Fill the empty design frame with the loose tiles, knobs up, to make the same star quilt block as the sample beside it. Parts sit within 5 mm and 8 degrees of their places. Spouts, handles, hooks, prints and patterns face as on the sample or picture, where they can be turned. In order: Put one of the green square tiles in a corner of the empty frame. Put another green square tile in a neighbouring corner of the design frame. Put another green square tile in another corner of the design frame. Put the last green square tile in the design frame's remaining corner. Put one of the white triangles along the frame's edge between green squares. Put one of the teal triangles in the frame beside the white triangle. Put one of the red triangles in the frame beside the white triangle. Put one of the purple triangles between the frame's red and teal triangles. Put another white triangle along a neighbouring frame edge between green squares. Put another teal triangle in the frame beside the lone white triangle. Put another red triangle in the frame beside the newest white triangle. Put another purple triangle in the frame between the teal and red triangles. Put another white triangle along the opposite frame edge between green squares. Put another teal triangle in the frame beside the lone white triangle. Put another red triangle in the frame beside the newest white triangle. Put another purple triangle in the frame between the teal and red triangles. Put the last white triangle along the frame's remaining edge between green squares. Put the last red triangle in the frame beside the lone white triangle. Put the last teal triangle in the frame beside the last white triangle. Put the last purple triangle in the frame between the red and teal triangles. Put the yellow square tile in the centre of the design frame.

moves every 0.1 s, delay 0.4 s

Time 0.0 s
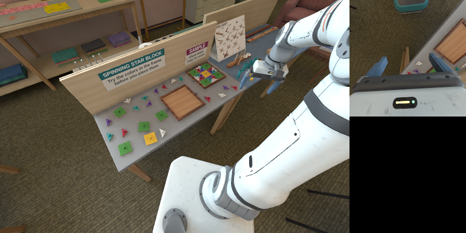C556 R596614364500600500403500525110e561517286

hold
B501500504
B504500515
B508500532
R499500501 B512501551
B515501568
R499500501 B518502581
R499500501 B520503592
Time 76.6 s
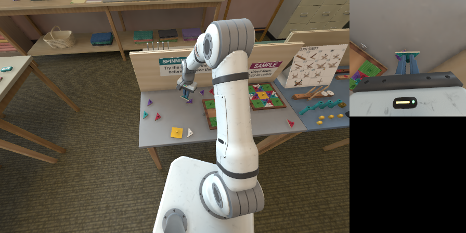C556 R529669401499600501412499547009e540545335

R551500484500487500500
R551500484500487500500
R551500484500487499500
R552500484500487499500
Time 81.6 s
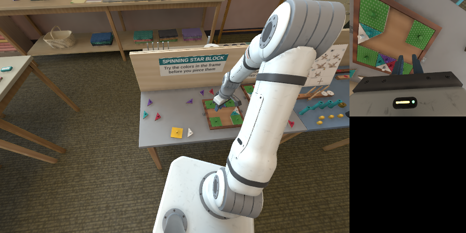C556 R566669376500600501421501439022e559534323

R445500497500489500500
R445500497499489501500
R445500498499488501500
R445500498500488501500
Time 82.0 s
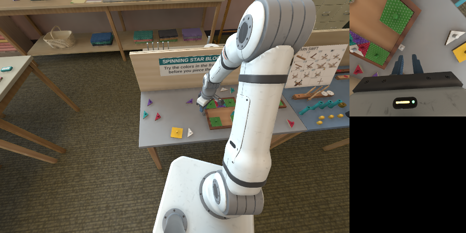C556 R543670375500600501433501425022e547533323

R445499498500488500500
R445499498500489500500
R445500498500489501500
R445501497500488501500
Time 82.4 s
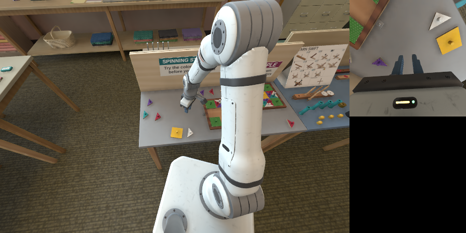C556 R519670374500600500447500415022e534535322

R446502497500488500500
R451507498500489500500
R459512499500491501500
R475517499500495501500
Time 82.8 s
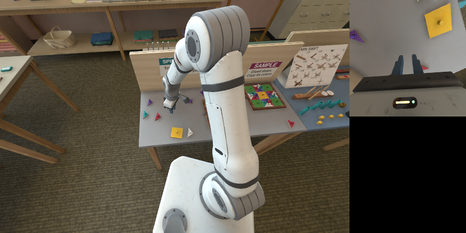C556 R496670373500600500462500407022e522538321

R489519499
R498513500
R500505500
hold
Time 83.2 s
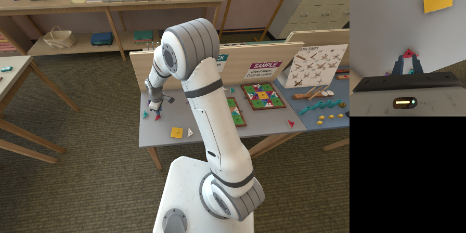C556 R479674372500600500474500403022e512544323

hold
R500507500
R501514500
R500515500500499500500
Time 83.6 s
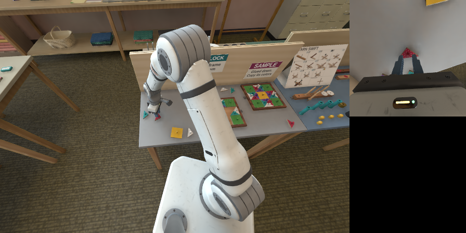C556 R478678372500600500474500403022e510546325

R500511500
R500505500500500500500
R500502500
hold
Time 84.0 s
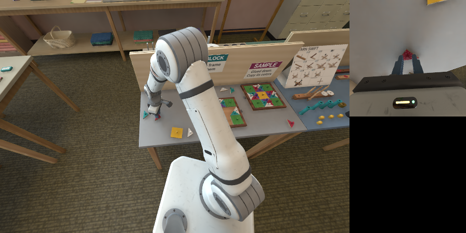C556 R478682372500600500475500403022e509548326

hold
R500499500500500500478
hold
hold
hold
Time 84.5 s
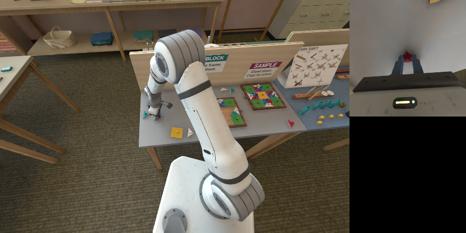C556 R478684372500600500475500403022e509549327

hold
hold
R500498500
R500486500
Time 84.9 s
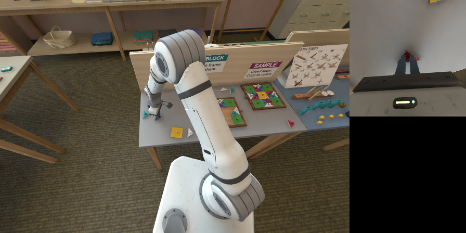C556 R478684372500600500475500403009e509549327

R504474500500501500500
R519468501500506500500
R535472504500512500500
R548481506500515500500
R553491507500516500500
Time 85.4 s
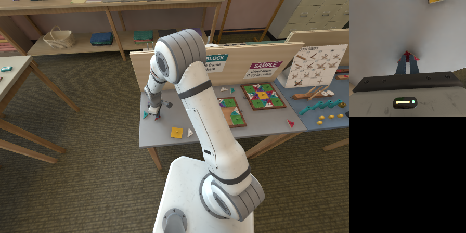C556 R478680372500600500475500403009e511546324

R555497507500516499500
R555499506500516499500
R555500506500516500500
R554500507500516500500
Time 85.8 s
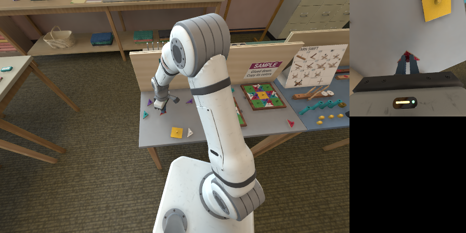C556 R494670374499600500458500409009e523538322

R555500507500515499500
R555500507500515499500
R555500506500516500500
R555500506500516500500
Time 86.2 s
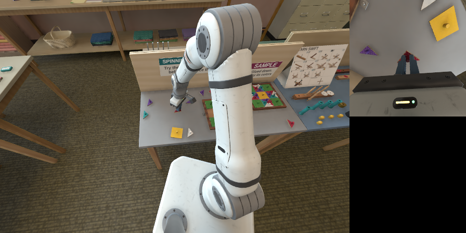C556 R517669377499600500438500422009e535536324

R555500507500515499500
R554500507500515499500
R554500507500516499500
R555499507500516500500
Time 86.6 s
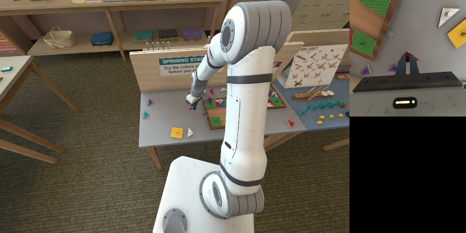C556 R540670380499600500422499438009e548535326

R555499507500516500500
R555500507500516499500
R554502506500516499500
R553503506500515499500
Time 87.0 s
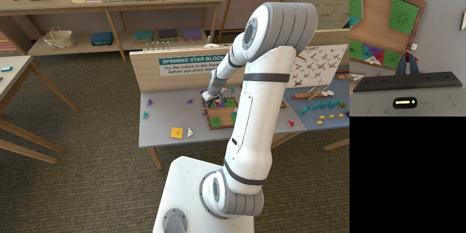C556 R563670383499600500410500457009e560537327

R548508506500514500500
R540513505500512500500
R525519503500508499500
R510520501
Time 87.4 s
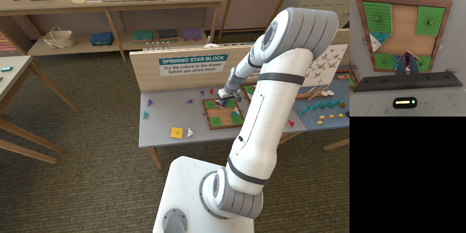C556 R587670386499600500402500480009e572541328

R501513501
hold
hold
hold
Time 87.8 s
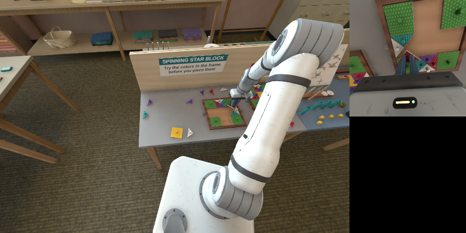C556 R601676388500600500400500494009e579547332

R500504500
R500509500
R501510501
R502507501
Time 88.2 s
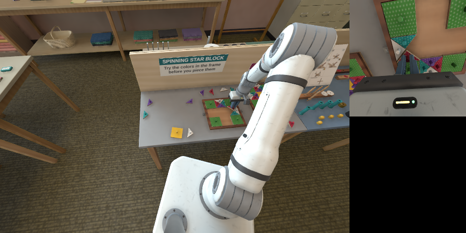C556 R601679388500600500400500494009e579548333

R502503501
R501501500
hold
hold
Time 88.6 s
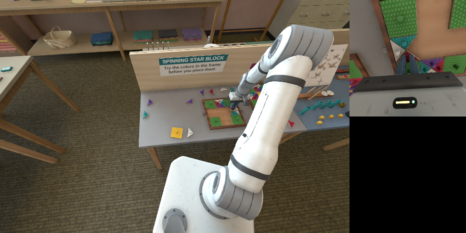C556 R601682388500600500400500494009e580550335

R500501500500500500513
hold
hold
hold
R500492499
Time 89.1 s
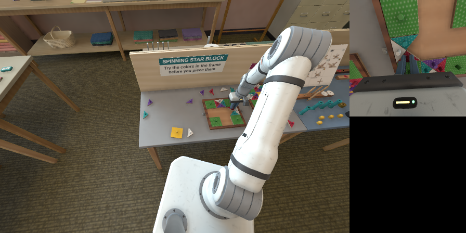C556 R602682389500600500400500494013e581550335

R500478500
R489470501
R469472503
R453480504
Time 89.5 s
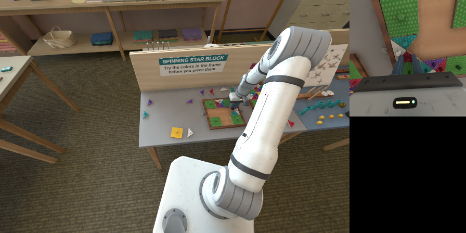C556 R602681388500600500400500494022e580550334

R446489505500501500500
R444496505
R444499506
R444500506
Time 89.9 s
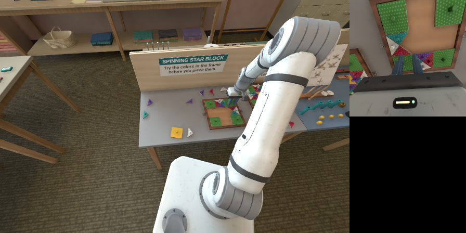C556 R591670390500600501400500494022e572542330

R444500506500501501500
R444500506
R444500506
R444500505
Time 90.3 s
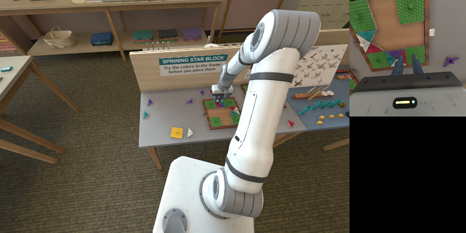C556 R567669392500600500400501495022e560540331

R443500505
R443500505
R444500506500501500500
R444500506
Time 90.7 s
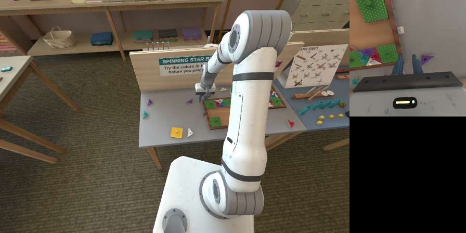C556 R543670394500600500400500496022e547541332

R444499506
R444499506
R444500505500501501500
R444500505
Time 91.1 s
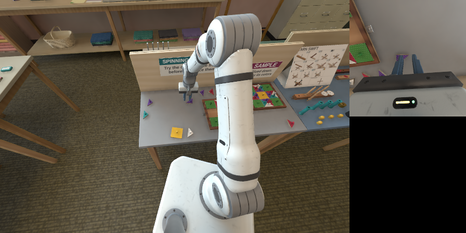C556 R519670396500600500400500497022e534544333

R444500506
R444500506
R444501506
R447505505
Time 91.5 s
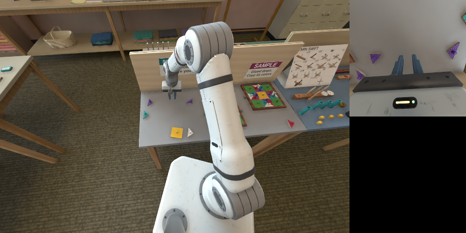C556 R495669398500600500400500498022e522549334

R452509505500501501500
R465514504
R482519502
R495517500
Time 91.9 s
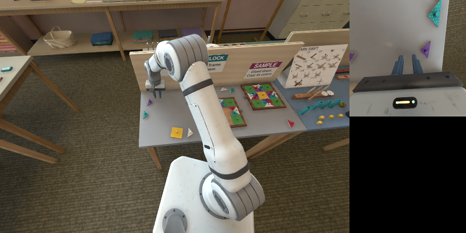C556 R472670401500600500400500498022e510558335

R500509500
hold
hold
R500507500
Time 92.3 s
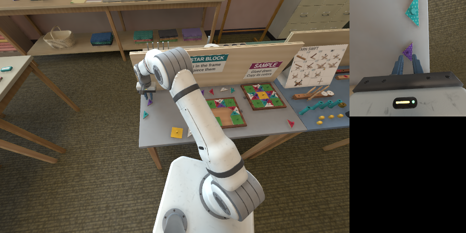C556 R462677402500600500400500499022e504566337

R500514500
R500515500
R500511500
R500505500
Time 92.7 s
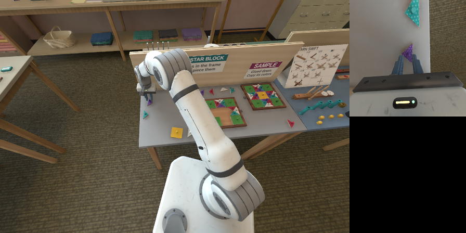C556 R462679402499600500400499499022e504566338

hold
hold
R500500500500500499478
hold
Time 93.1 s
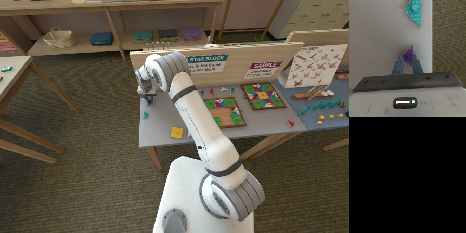C556 R462684402499600500400499499022e503569339

R500500499500500500500
hold
hold
hold
R500497500
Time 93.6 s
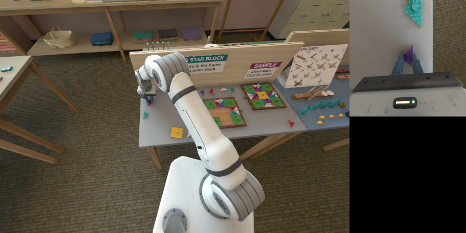C556 R462684402500600500400500499017e503569339

R500486500
R503474500
R518468497500499500500
R536471495500498500500
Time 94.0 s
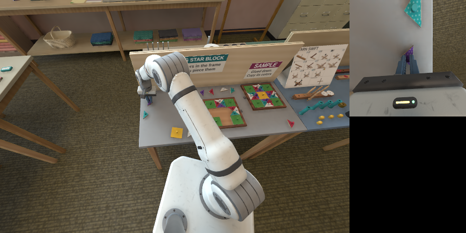C556 R462684402500600500400500499009e503569339

R548480493500498500500
R553490492500498500500
R554497492500498500500
R555499492499498499500
